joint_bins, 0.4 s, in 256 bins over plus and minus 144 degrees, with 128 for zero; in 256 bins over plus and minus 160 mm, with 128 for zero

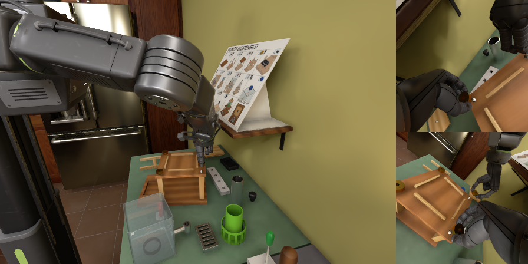R joints 80 31 -116 91 90 -27 -18, 484 -51 183, -2 -8 -100, 26 96 -8, 19, tips 13 21 105, 20 52 105, 5 53 106, -8 35 47, -18 34 43. L joints 75 35 -110 97 38 -48 73, 526 104 183, -9 2 -100, -96 26 9, 19, tips 12 -22 104, 20 -53 105, 5 -54 105, -8 -36 47, -18 -35 43. Torso joints 926. Base. Camera 297 -662 549, 26 90 -36, 96 -29 -2

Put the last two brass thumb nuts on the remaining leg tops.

126 127 128 126 127 129 128 12 128 128 128 128 128 128 128 128 128 128 128 128 128 129 127 125 128 129 126 125 130 130 13 128 128 128 128 128 128 128 128 128 128 128 128 128 128 128 128 128 128 128
